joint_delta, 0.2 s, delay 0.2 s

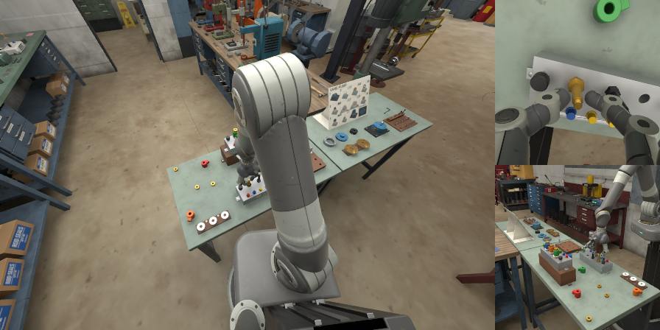R joints -30 27 -16 128 3 29 55, 466 99 111, 3 -4 -100, 56 -83 5, 17, tips 0 -21 176, 30 122 159, 0 19 178, -30 123 158. Torso joints 867. Base. Camera 13 150 867, 59 -6 -81, -9 -100 0

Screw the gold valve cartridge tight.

R650484654514385469079499t500500500i500503497m500500500r500502498 B500500500
